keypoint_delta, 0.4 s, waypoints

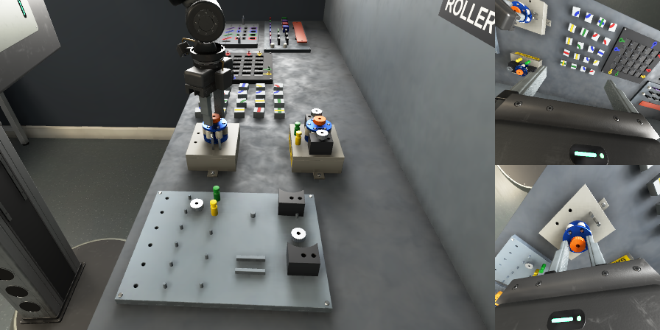R -83 357 638, 0 100 0, 52 0 86, 33. L -14 117 875, 0 100 0, -3 0 100, 110. Base. Camera 449, -1 62 79, 100 2 0

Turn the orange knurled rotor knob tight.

R500499500518500529483500472 L500500500 B500500500
